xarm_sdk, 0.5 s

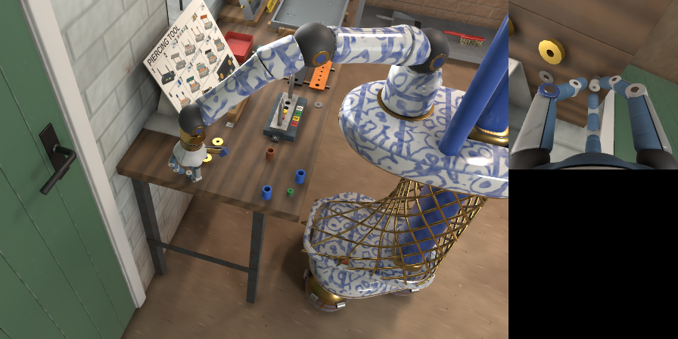R 606 305 791, 18 -15 -97, 19 98 -11, 23, tips 0 -19 147, 17 10 147, -17 10 147. Base. Camera 230 1047 1745, 16 -64 -75, -96 -29 5
arm.set_servo_cartesian([605.7, 305.1, 790.7, -173.5, 11.8, 170.4])
arm.set_gripper_position(136)
arm.move_thumb(0.0, -19.0, 146.9)
arm.move_index(17.3, 9.6, 147.1)
arm.move_middle(-16.8, 9.6, 146.9)
base.move(0.0, 0.0, 0.0)

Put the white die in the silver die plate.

arm.set_servo_cartesian([605.7, 304.9, 785.7, -173.6, 11.8, 170.4])
arm.set_gripper_position(1)
arm.move_thumb(0.0, -11.3, 144.8)
arm.move_index(8.6, 5.3, 144.8)
arm.move_middle(-9.4, 5.5, 144.5)
